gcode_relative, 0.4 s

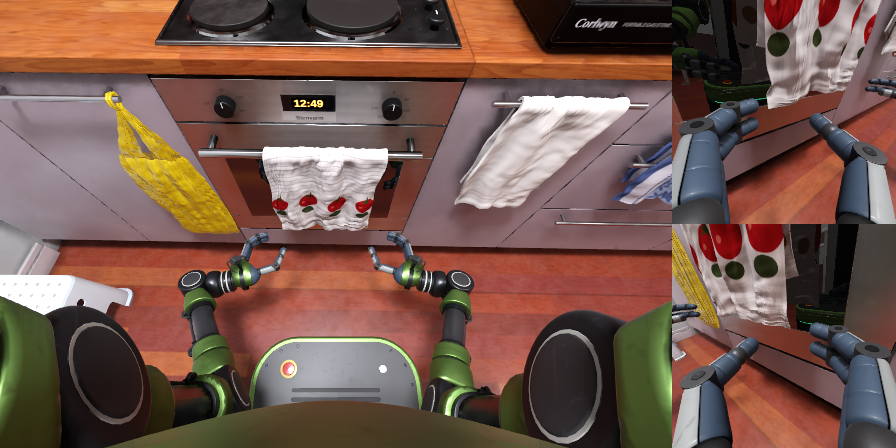R 478 -139 394, 80 60 -5, 60 -80 -3, 56, tips 0 -37 145, 12 36 146, -12 36 146. L 475 189 395, 79 -61 -5, -61 -79 3, 56, tips 0 37 145, 12 -36 147, -12 -36 146. Base. Head 0 60. Camera 98 0 1179, 50 0 -87, 0 -100 0

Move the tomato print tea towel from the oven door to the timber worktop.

T1 G91 G1 X26.0 Y19.6 Z-0.8 A0.3 B-1.3 C1.3 S57.3
T2 G91 G1 X26.1 Y-13.0 Z-0.1 A-0.3 B-1.4 C-1.5 S56.6
